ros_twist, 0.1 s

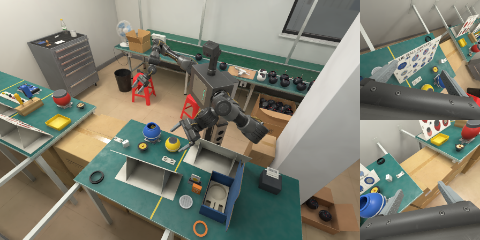R 583 -255 280, 74 20 -64, 26 -97 0, 89. L 508 485 431, 64 -19 -74, 3 -96 27, 110. Base. Camera 750 1039 1140, -30 -66 -68, -93 37 5

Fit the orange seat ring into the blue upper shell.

right_twist: {linear: {x: 0.000, y: 0.000, z: 0.000}, angular: {x: 0.00, y: 0.00, z: 0.00}}
right_gripper: {position: 0.089}
left_twist: {linear: {x: -0.005, y: 0.183, z: -0.137}, angular: {x: -0.08, y: 0.26, z: 0.37}}
left_gripper: {position: 0.107}
cmd_vel: {linear: {x: 0.000, y: 0.000}, angular: {z: 0.00}}
